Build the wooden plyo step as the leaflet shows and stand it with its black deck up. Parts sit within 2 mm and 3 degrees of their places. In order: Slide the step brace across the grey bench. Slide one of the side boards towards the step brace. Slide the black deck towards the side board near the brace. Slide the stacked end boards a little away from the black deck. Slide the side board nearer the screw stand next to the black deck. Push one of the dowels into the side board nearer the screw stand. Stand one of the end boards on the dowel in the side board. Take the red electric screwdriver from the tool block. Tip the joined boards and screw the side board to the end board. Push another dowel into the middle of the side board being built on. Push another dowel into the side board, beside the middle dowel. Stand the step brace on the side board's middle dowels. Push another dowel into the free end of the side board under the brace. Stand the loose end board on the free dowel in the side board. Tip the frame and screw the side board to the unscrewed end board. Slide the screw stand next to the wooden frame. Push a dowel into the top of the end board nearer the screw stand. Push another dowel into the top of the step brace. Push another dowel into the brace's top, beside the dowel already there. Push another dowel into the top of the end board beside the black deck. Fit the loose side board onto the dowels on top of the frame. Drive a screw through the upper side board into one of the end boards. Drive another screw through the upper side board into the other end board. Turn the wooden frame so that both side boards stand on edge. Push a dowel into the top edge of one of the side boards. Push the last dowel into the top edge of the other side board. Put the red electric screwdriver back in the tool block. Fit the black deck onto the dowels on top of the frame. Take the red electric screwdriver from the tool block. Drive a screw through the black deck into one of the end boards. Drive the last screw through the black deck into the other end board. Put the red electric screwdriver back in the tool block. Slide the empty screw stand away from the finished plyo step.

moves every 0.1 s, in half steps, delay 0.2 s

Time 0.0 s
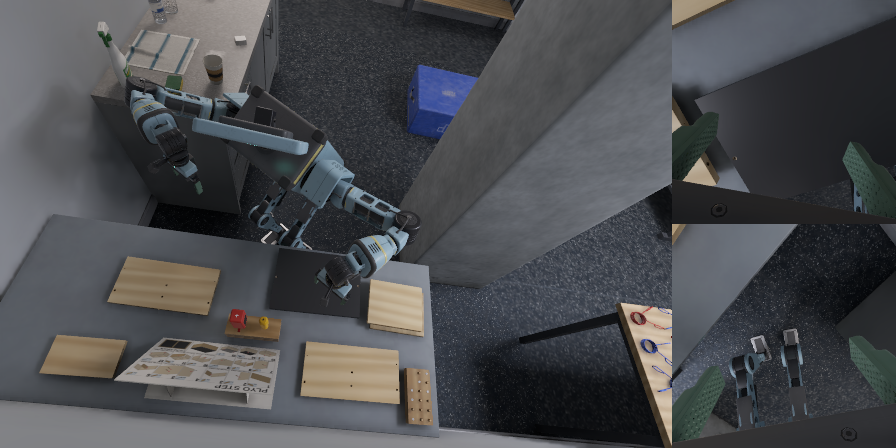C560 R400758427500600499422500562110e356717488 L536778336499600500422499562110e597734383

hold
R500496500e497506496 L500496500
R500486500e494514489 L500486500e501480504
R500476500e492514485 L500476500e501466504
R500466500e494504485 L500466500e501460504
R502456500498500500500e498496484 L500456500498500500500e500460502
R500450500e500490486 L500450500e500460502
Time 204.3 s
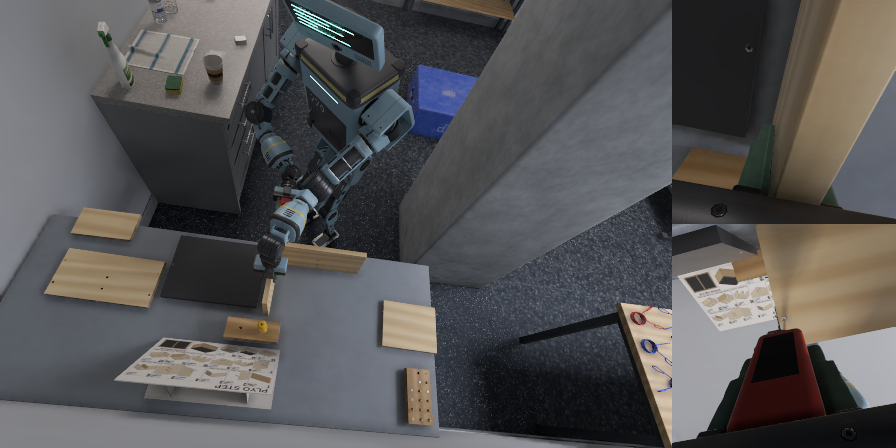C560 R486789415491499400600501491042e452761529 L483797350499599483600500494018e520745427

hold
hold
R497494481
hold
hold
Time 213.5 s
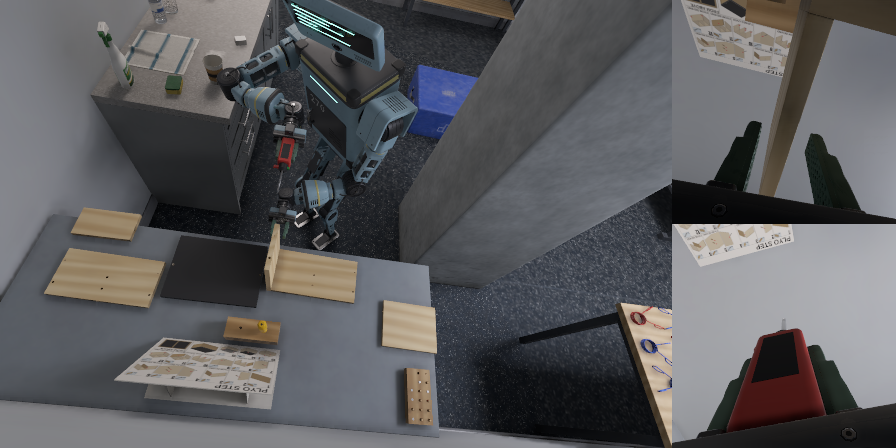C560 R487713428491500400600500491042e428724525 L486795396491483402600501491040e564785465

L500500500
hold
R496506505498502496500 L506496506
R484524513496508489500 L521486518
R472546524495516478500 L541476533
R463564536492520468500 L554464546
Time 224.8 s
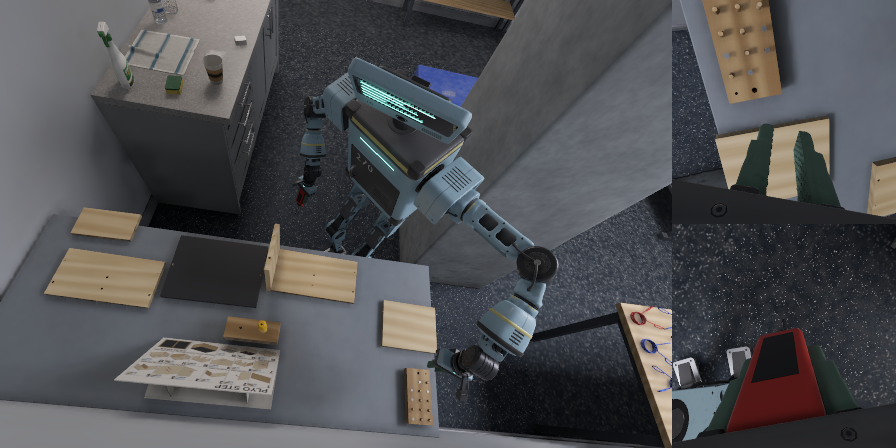C560 R506877496480596483436500577042e515761550 L625773275482598503412483545020e668681332

L516562478498510488500e480542475
L494566485499504494500e483548477
L487564489e484546479
Re501500502 L488564490e476542481
L491564491e465530480
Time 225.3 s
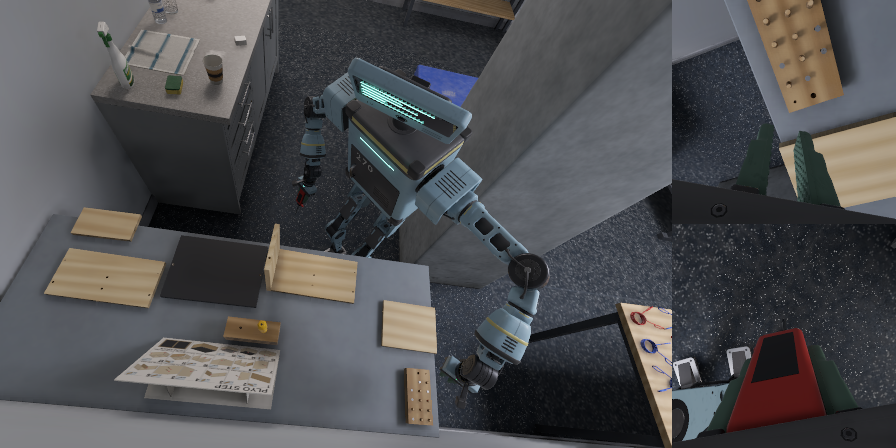C560 R506877496480596483436500577042e515760550 L636782269500600500420500560020e663686328

L491560491e454520477
L493558495e458522481
L496548497e470524486
L500528500
hold
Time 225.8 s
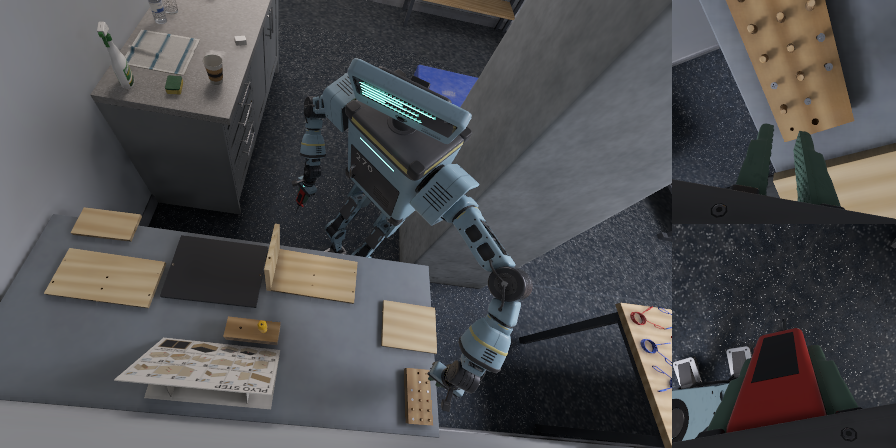C560 R506877496480596483436500577042e515761550 L633799266500600500419500559020e653695322

L500502500
hold
L500500500
L500500500
L501514497
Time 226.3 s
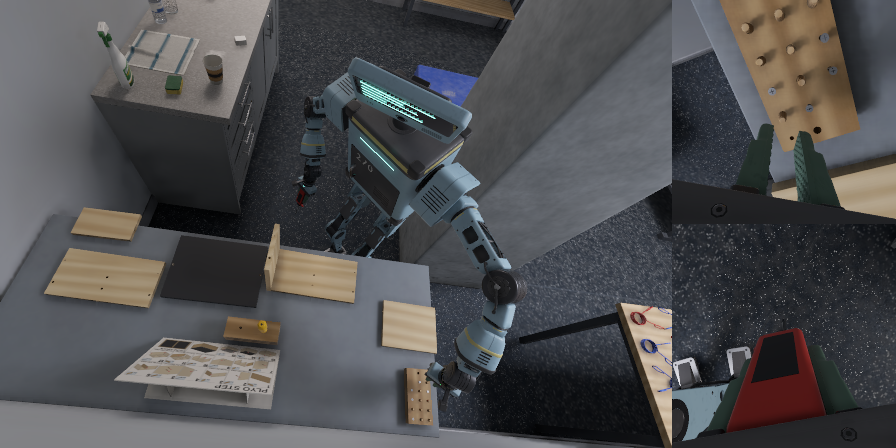C560 R506877496480596483436500577042e515761550 L633803266500600500419500559020e651697321

L500528496
L500534496498500501500
L498532496
L499528498501500502500e473516492
L499524498e461508491
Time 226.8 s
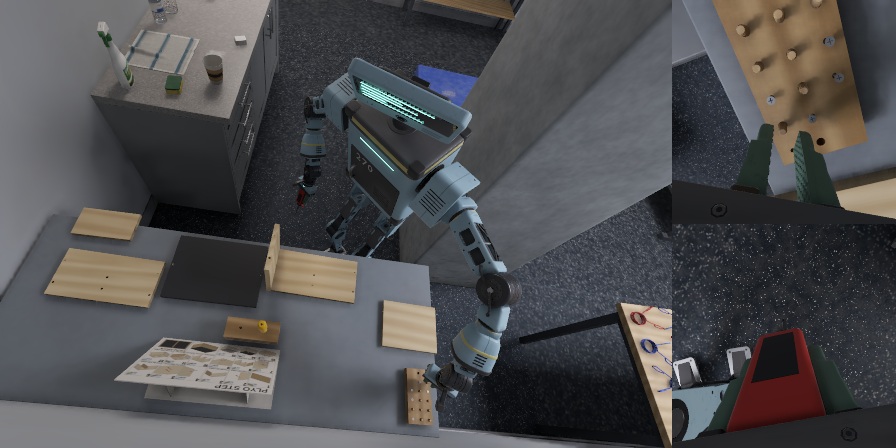C560 R506877496480596483436500577042e515761550 L633810266500600499419500559020e648702320

hold
L499502498
L503502501
hold
L500500500499500498480
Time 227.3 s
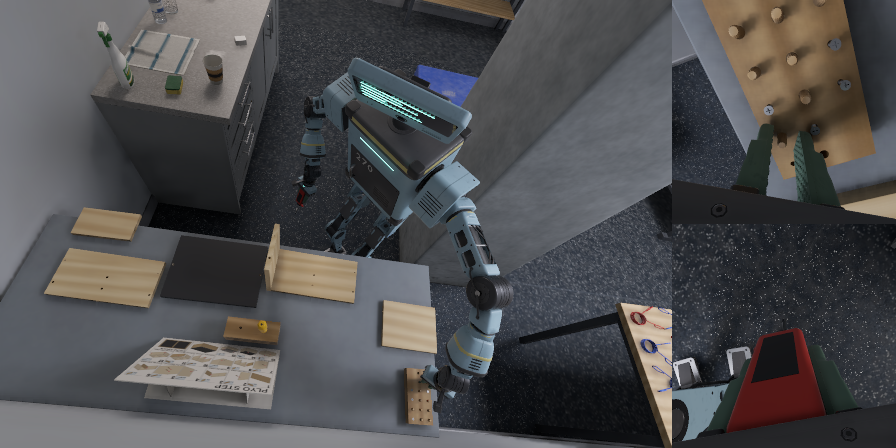C560 R506877496480596483436500577042e515761550 L633813265499600500419499559020e643703319

hold
hold
hold
L500498500
L500488500
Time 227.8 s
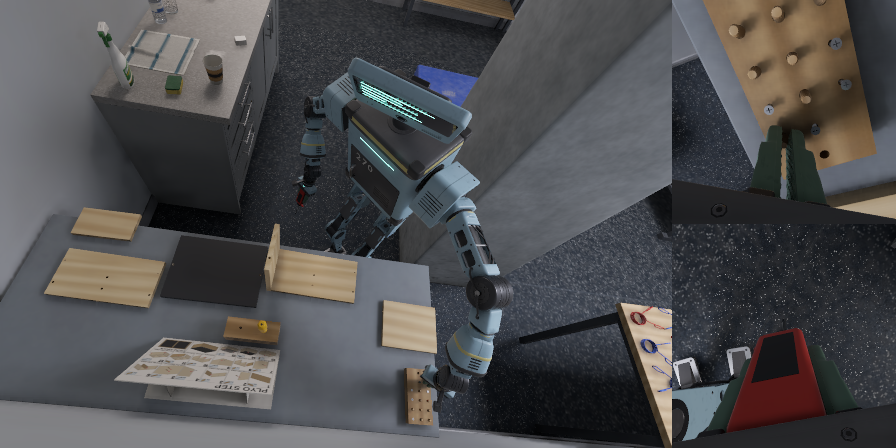C560 R506877496480596483436500577042e515761550 L633813266500600500419500559006e642703319

L502476499
L502468499
L501464502
L501464502
L501468502
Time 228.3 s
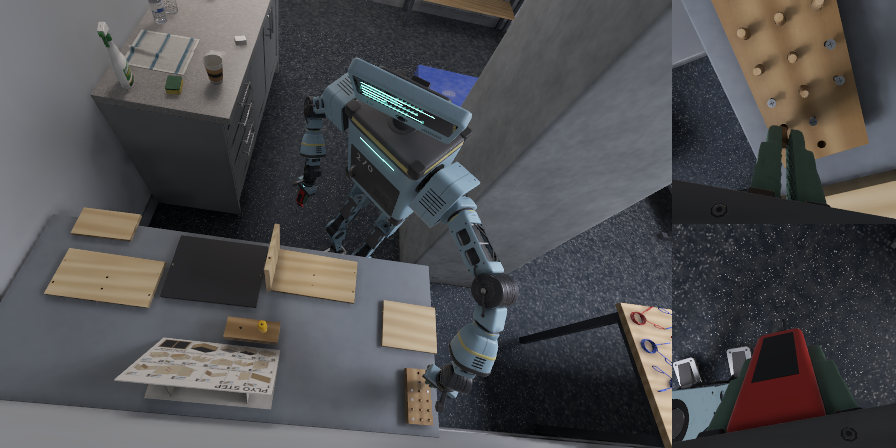C560 R506877496480596483436500577042e515761550 L633806265500600500419500559006e645697320

L500480500
hold
hold
hold
hold
L499500498492512502500
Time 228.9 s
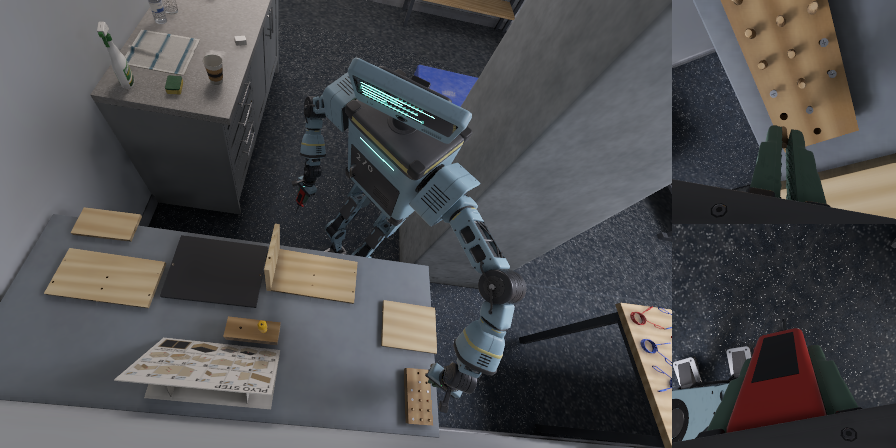C560 R506877496480596483436500577042e515761550 L633802266500600500419500559006e647694320

L498500496484526504500e517484507
L489500497479536507500
L480500497474544507500
L472500499471550509500
L469500501471552509500
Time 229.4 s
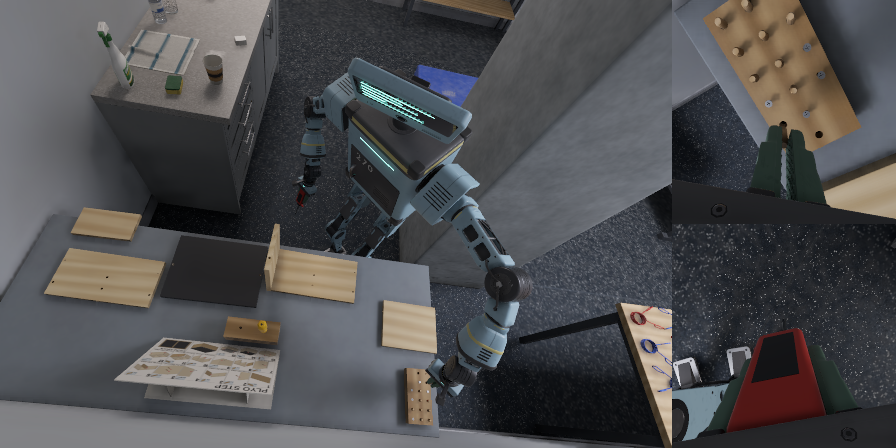C560 R506877496480596483436500577042e515761550 L631802265494599485437508577006e652691322

L465498503471550509500
L462496504470550507500
L461496507470550507500
L460496510470550507500
L459496513472550506500
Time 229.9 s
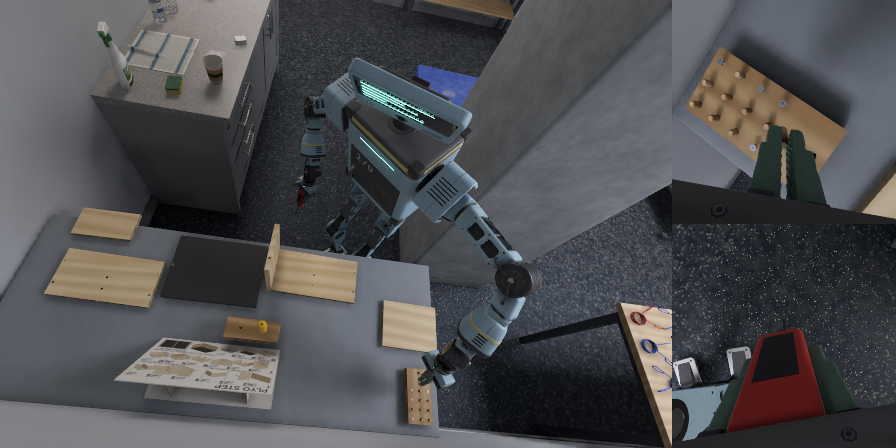C560 R506877496480596483436500577042e515761550 L622801266476591466474528593006e657689325

L457494516471552504500e514510506
L457492521469552505500e518514504
L456492523469550505500e520516508
L453492527472550506500e516518505
L453490527472550506500e506510503
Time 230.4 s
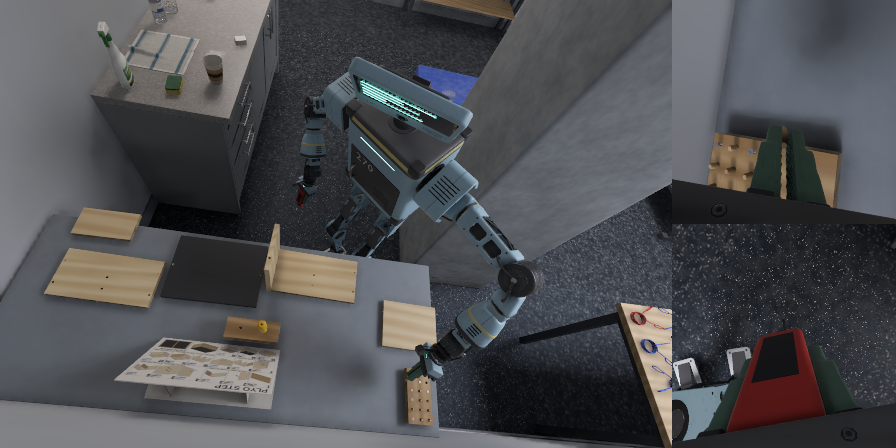C560 R506877496480596483436500577042e515760550 L610799270452577458517554582006e661691326

L453488532472550506500e500506500
L451486535469550505500e500508500
L454488540471550504500e496508497
L454484542472552506500e494506497
L454484545472552508500e485504492
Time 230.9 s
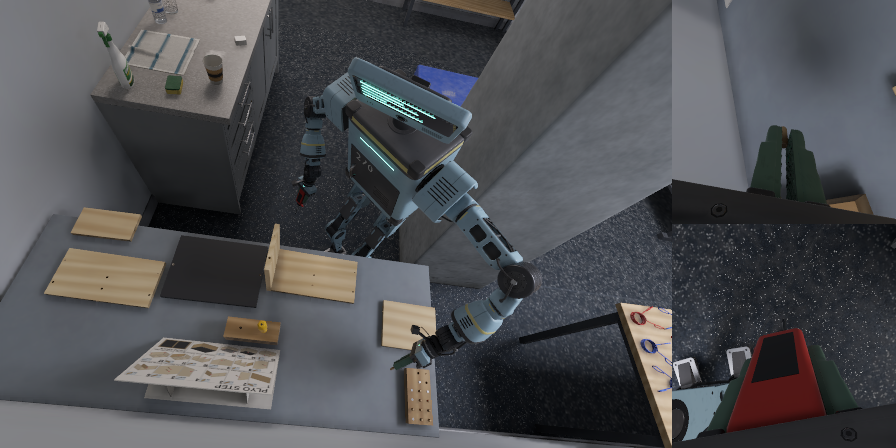C560 R506877496480596483436500577042e515761550 L596795280428562468547577543006e663695327

L454482545471550509500
L457482548470550507500
L458482549472552506500
L459482551472552508500
L461482550472550508500e467496486
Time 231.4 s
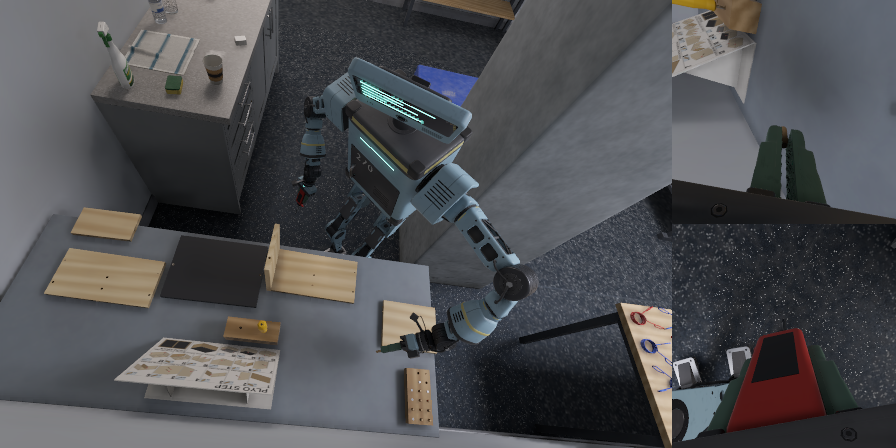C560 R506877496480596483436500577042e515761550 L583790293414550492551586494006e659696325

L464482551471550509500e466492486
L465482550471550509500e464490487
L467482549471550509500
L469484548470550507500
L472486546470550507500
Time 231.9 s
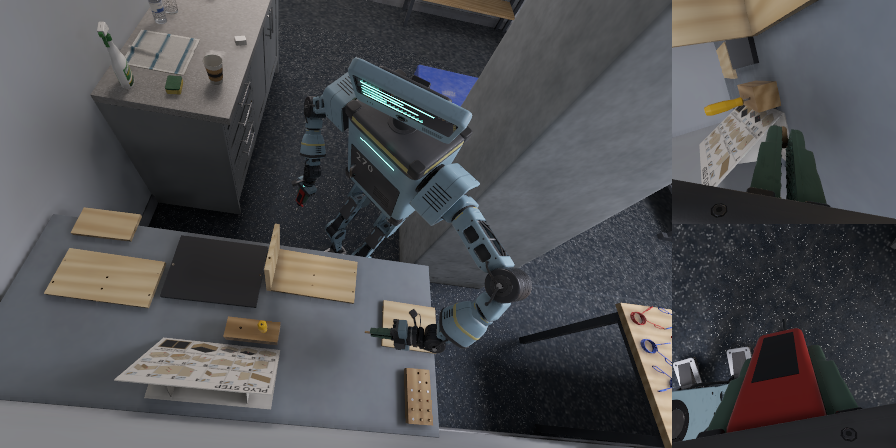C560 R506877496480596483436500577042e515761550 L573785307413545521529581449006e650694321

L472486546470550507500
L474488545470550507500
L473488544470550507500
L474490541470550507500e447476494
L475490538470550507500
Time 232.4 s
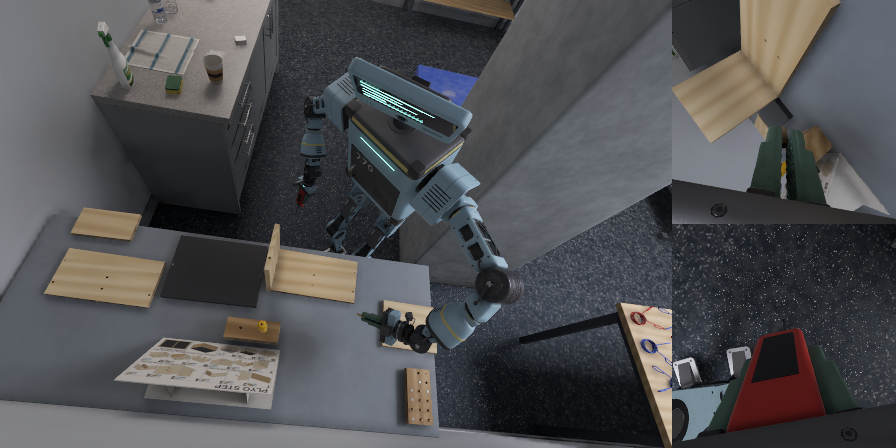C560 R506877496480596483436500577042e515761550 L566782320426549546492562422006e640689319

L476492535470548507500
L475492534468548508500
L475494534467548506500
L475496534469550505500
L471496531470550507500
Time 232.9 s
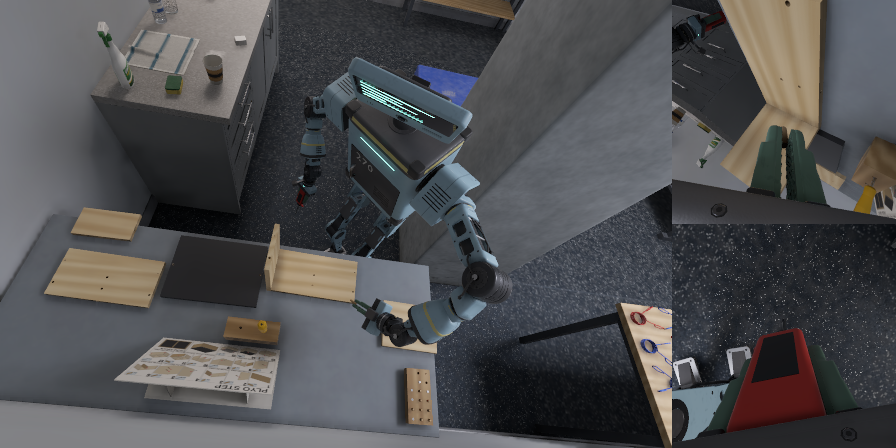C560 R506877496480596483436500577042e515761550 L559780331448561559450535421006e626682319

L471496531468550508500e453476509
L473496530469548505500e470484507
L473498530469548505500e472490506
L471498531470550507500e470490507
L469498532470550507500e467496506
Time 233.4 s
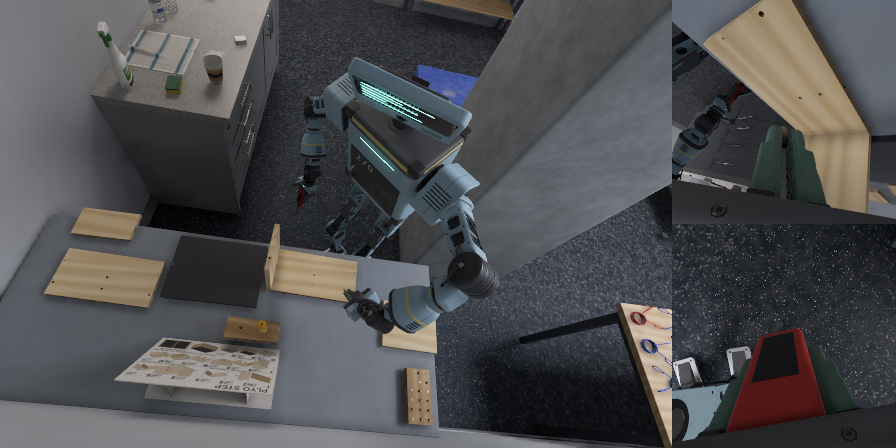C560 R506877496480596483436500577042e515761550 L552779339470575559419512443006e616678321

L469498530469550505500e462494509
L470496529469550505500e461490512
L469494528469548505500e461494512
L469494530469550505500e459496513
L469492530471550504500e462506509
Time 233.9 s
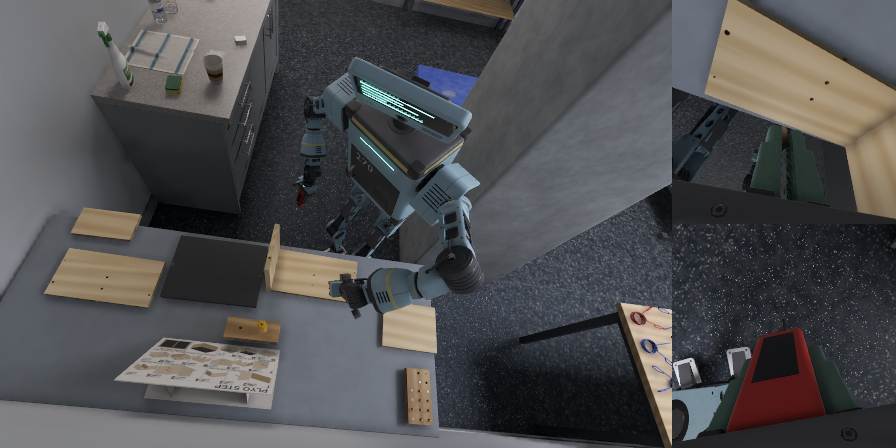C560 R506877496480596483436500577042e515761550 L543778348491591541400494492006e604675324

L467488531469550505500e473522501
L469490530469550505500e478542493
L468486526469546505500e480550492
L483484518475532504500e486534496
L498484510483516502500e496510500
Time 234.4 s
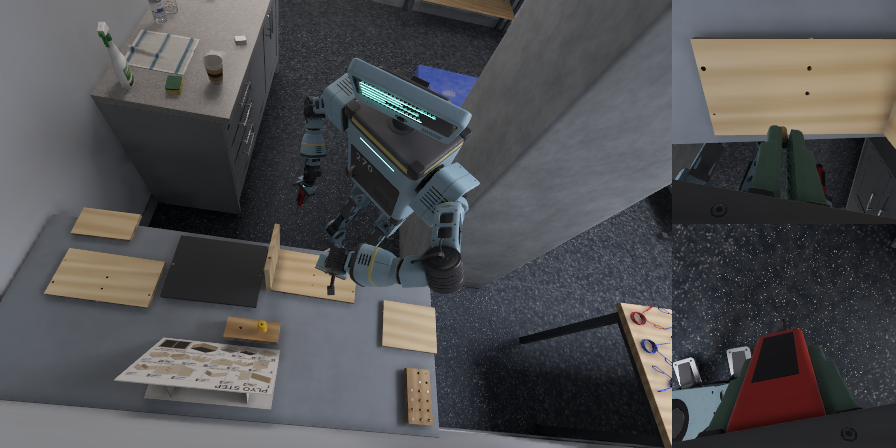C560 R506877496480596483436500577042e515761550 L534775357501599515409495540006e596683324

L504490503491506500500e498500501
L503498501e498500501
hold
hold
L526504489510478497500
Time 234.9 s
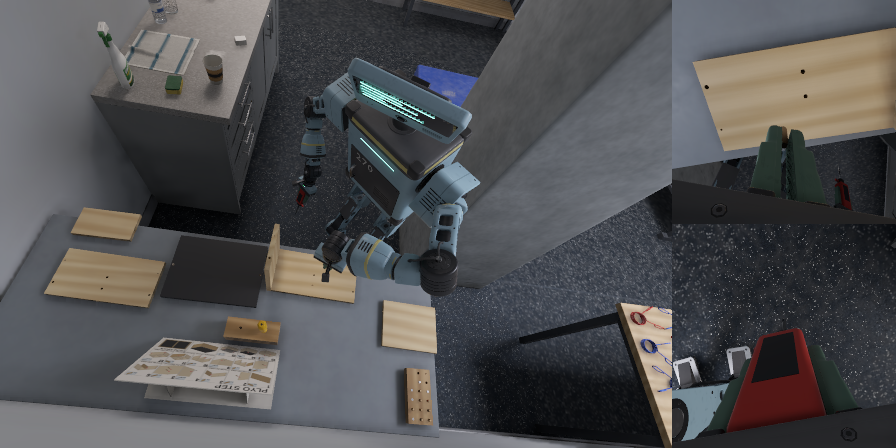C560 R506877496480596483436500577042e515761550 L534773358501600506412498547006e596684324

L552506479522456495500
L559504475528446497500
L555504480525446496500e577506484
L548500484525446496500e569490493
L543498486526446498500e566490497
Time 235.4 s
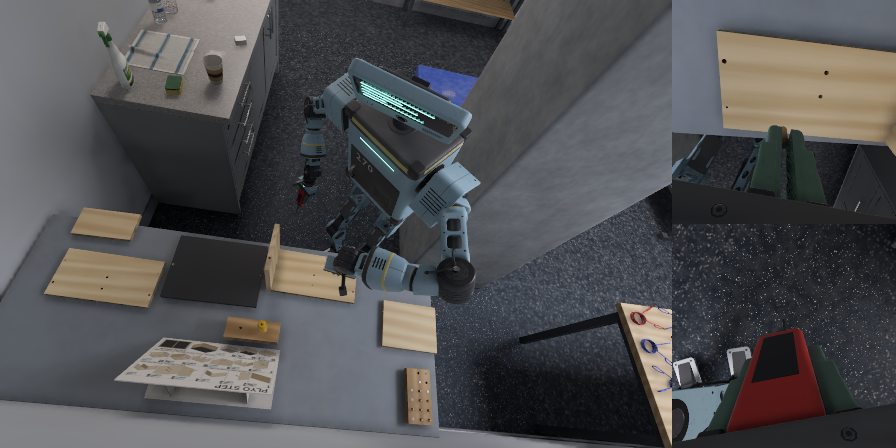C560 R506877496480596483436500577042e515761550 L545774353498597524401496511006e612686319

L540498486526448498500e567492498
L537496485526448498500e570504499
L531494486526448498500
L530496489528448497500
L527492488527448499500
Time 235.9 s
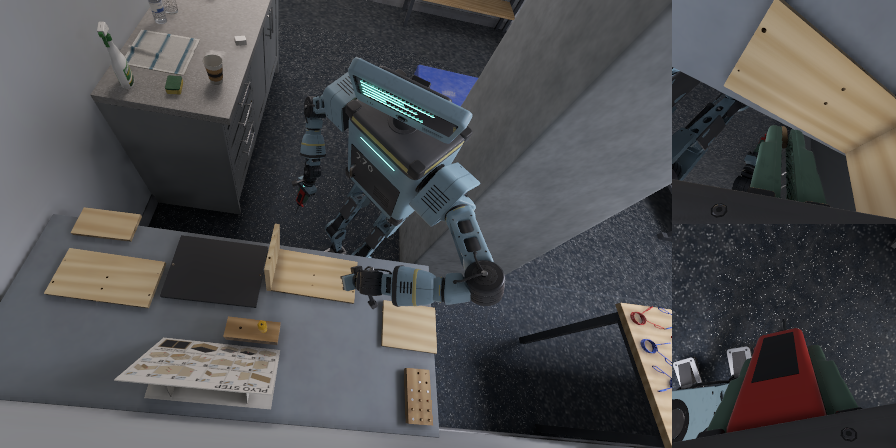C560 R506877496480596483436500577042e515761550 L556773349484589543408502460006e632686319

L527494486529448498500
L524494485529448498500
L520492483529448498500
L517490482530450500500
L517492482531450499500
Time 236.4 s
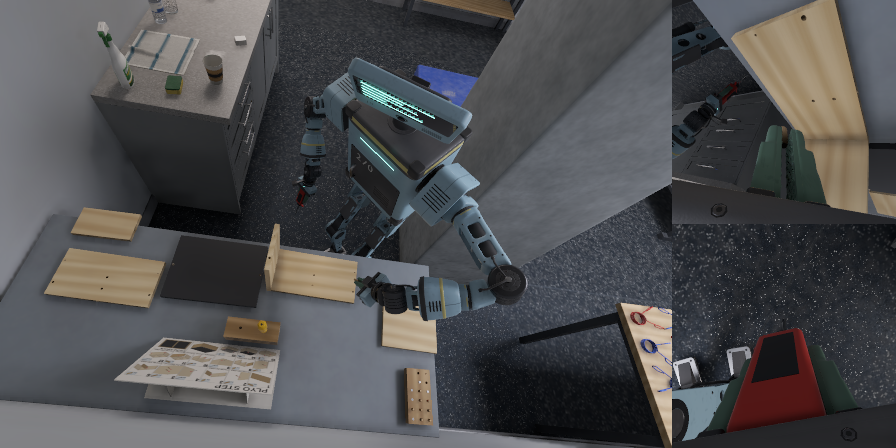C560 R506877496480596483436500577042e515761550 L562770345461576551439520424006e653694322

L518494479531450499500
L517494477531450499500
L516494478531452499500
L516494478533452498500
L515496474535452497500
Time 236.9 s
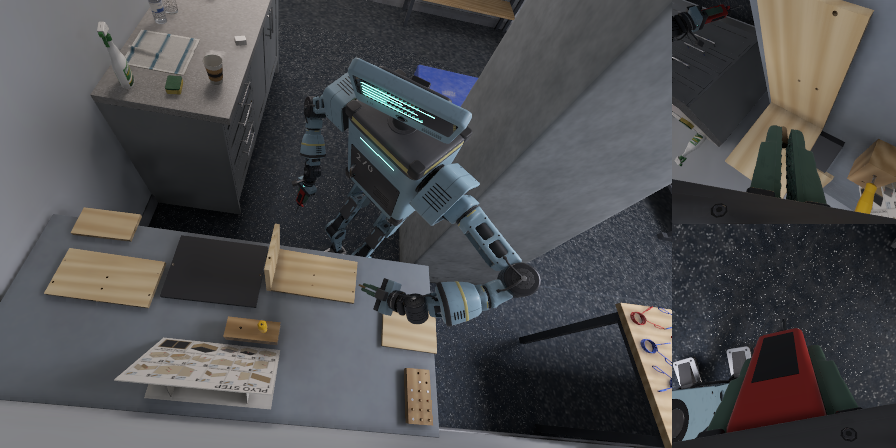C560 R506877496480596483436500577042e515761550 L567768339437561548479546414006e670704330

L517496473535452497500
L518498470535454497500e543528538
L520498469536454499500e537530539
L521500466538454498500e535530540
L520502465537454496500e528524535
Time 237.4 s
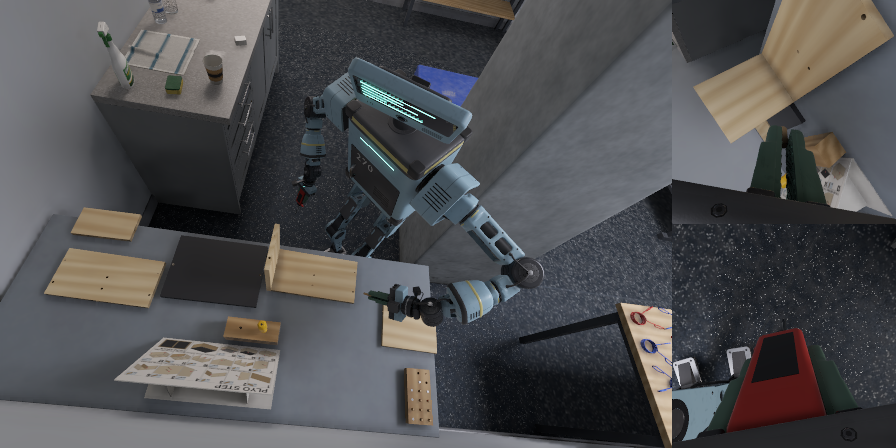C560 R506877496480596483436500577042e515761550 L572767331420549533517573434006e682713341

L521504462536454495500e522514529
L523508458536454495500e524516533
L525510453535454493500e518510525
L522510448535454493500e511506517
L518516445536452490500e506500508
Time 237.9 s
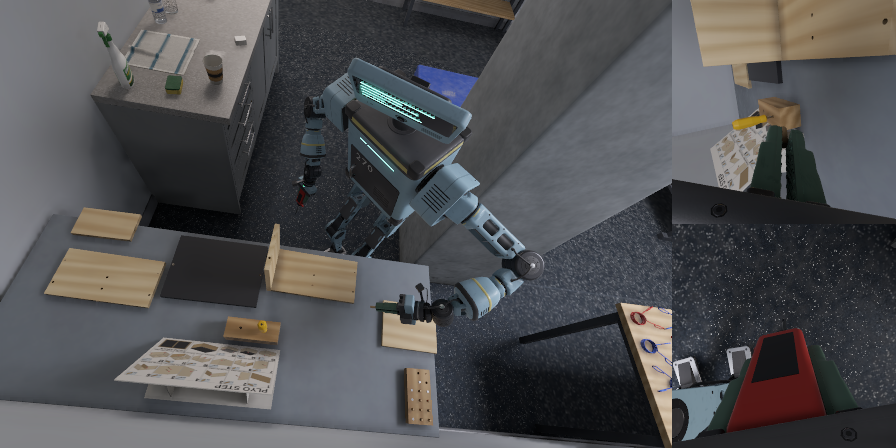C560 R506877496480596483436500577042e515761550 L578768321412545514540587472006e688718349

L515520442535452488500e499496498
L509522448532452488500e493486486
L501522454530454489500e485468472
L495520469527462490500e481462465
L492514481521472493500e480462466
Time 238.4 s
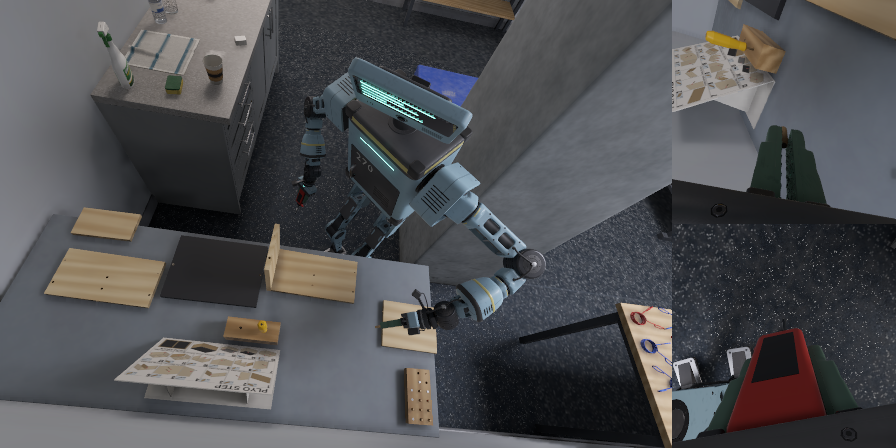C560 R506877496480596483436500577042e515761550 L581774305417554489550583525006e688715348

L492516489518476495500e481474472
L490514490516476496500e482484478
L490516494516478496500e483494480
L486512496516480496500e483496484
L486514499517480493500e484504486
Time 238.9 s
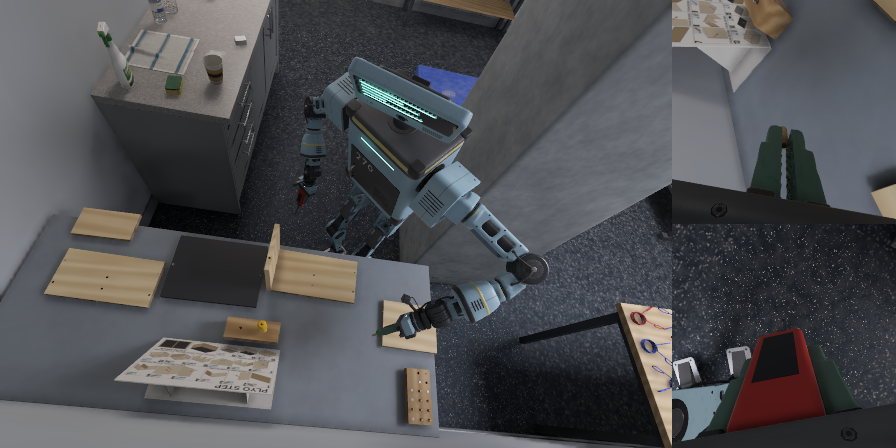C560 R506877496480596483436500577042e515761550 L579778302423561480546574548006e684709342

L487510498515480494500
L488514499515478494500
L481514503518476495500
L475518509521472493500
L476518510521472493500
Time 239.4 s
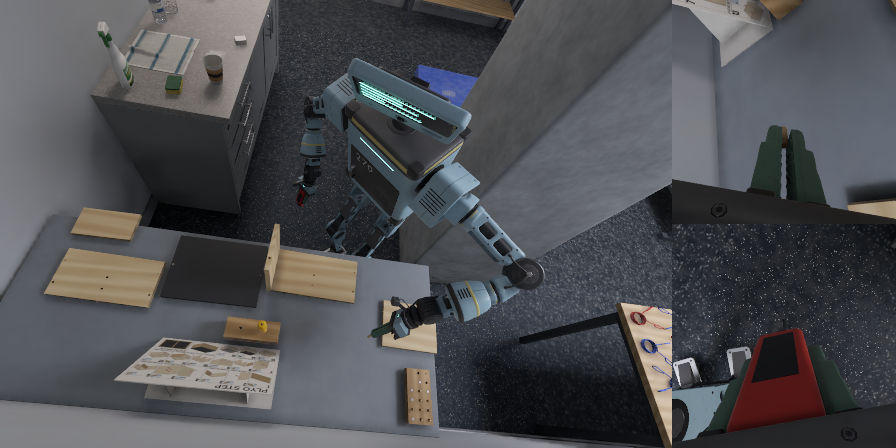C560 R506877496480596483436500577042e515761550 L574782302432569475537562569006e677709336

L481512508515478494500
L491506505
hold
hold
hold
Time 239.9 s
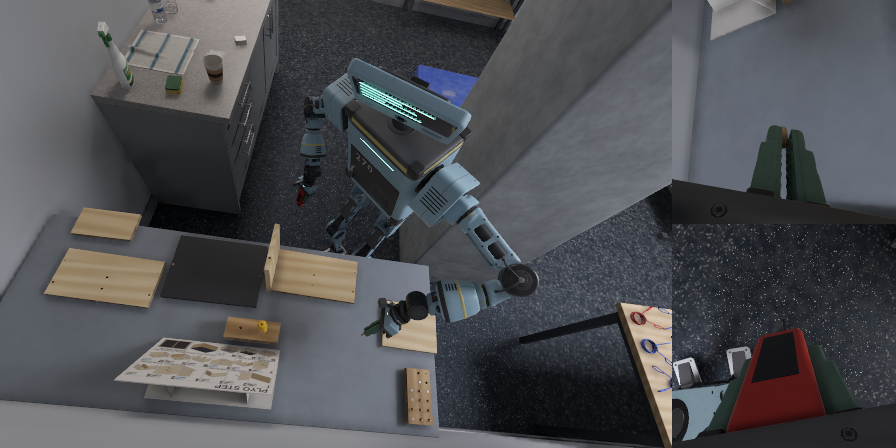C560 R506877496480596483436500577042e515761550 L570785303439574473528553580006e670705330

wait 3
L502500499
hold
hold
L499500498476528490500
L499500498453556480500
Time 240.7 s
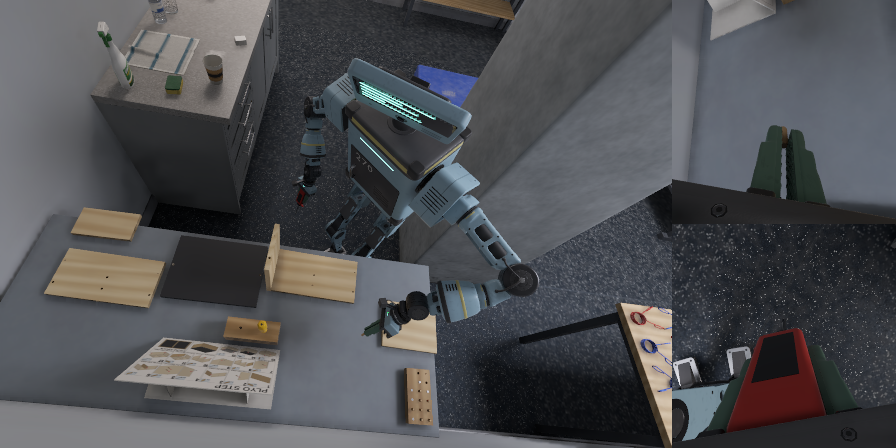C560 R506877496480596483436500577042e515761550 L571785303438574473528552580006e670705330

L502500499447566476500
L502498499448564478500
L500500500467538486500
L500500500488512495500
hold
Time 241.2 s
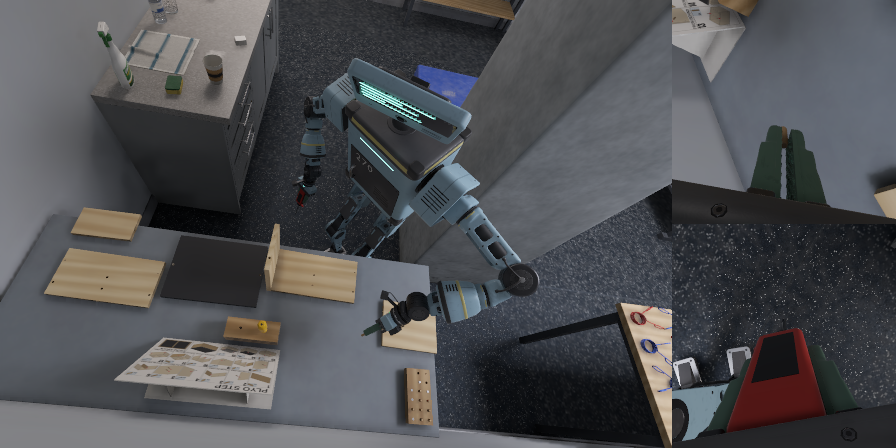C560 R506877496480596483436500577042e515761550 L571785303438574473567568531006e670705330

hold
hold
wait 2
Le497492495
L505500497499502498500
L516496487496508497500
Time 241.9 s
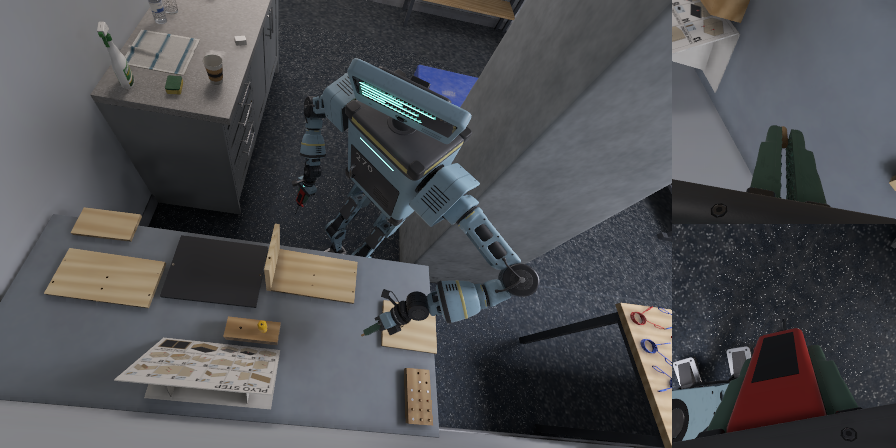C560 R506877496480596483436500577042e515761550 L571785303438574473568567528006e670705330

L527498483496514497500e537534528
L533496476495518498500e538544534
L539498466494518497500
L540496456492518498500
L544502454491522496500
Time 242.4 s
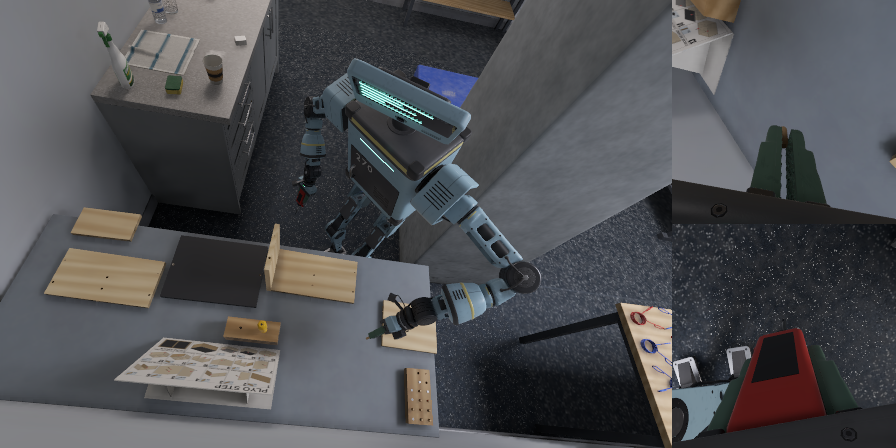C560 R506877496480596483436500577042e515761550 L577784299437574477572567518006e678712337

L540502452490528494500
L538504453489530492500e496516500
L529506457487532493500e492522498
L518508470487536493500e486512491
L511508483487538493500e479494482
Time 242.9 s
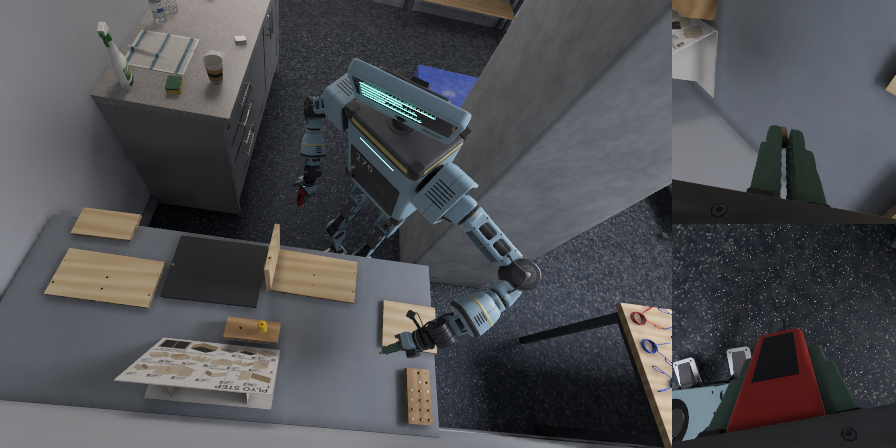C560 R506877496480596483436500577042e515761550 L588784286436576486577564494006e679716338

L505506488487536493500e478490480
L502508495486536491500e483512489
L496510500487536493500
L491508505487540493500
L486512512486546491500
